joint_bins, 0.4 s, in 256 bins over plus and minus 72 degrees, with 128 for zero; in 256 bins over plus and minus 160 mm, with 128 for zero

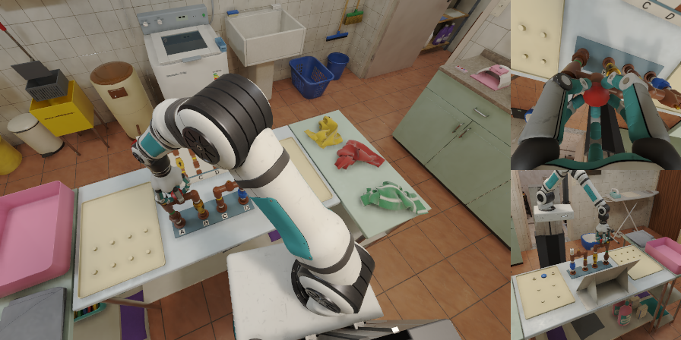R joints -44 36 100 0 44 159, 458 381 258, 0 0 -100, -43 -90 0, 37, tips 0 -25 146, 26 -9 147, 16 22 146, -16 21 146, -25 -8 146. Torso joints 863. Base. Camera 12 175 978, 56 -12 -82, -20 -98 0

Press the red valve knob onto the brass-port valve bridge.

128 127 128 128 129 128 63 128 126 128 131 128 128 129 130 128 127 130 128 126 128 128 128 128 128 128
